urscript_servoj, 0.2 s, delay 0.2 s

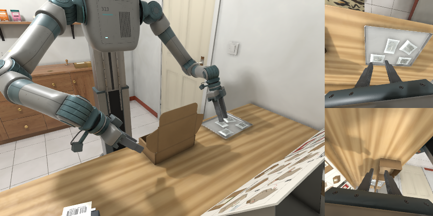R joints 49 38 -58 77 98 -69 -71, 627 -159 153, -4 67 -74, -100 -6 0, 40. L joints 13 37 -21 105 23 -83 41, 584 390 85, 42 12 -90, -28 96 0, 44. Torso joints 903. Base. Camera 1107 -373 567, -74 50 -45, 55 83 2
servoj([0.8482, 0.6625, -1.0146, 1.3486, 1.7118, -1.2110, -1.2324]) # right
rq_move(175) # right
servoj([0.2274, 0.6467, -0.3601, 1.8407, 0.4083, -1.4550, 0.7230]) # left
rq_move(167) # left
set_torso([0.903])
set_base([0.000, 0.000, 0.0000])

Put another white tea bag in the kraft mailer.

servoj([0.2472, 0.5970, -0.3882, 1.6619, 0.3745, -1.3172, 0.6751]) # left
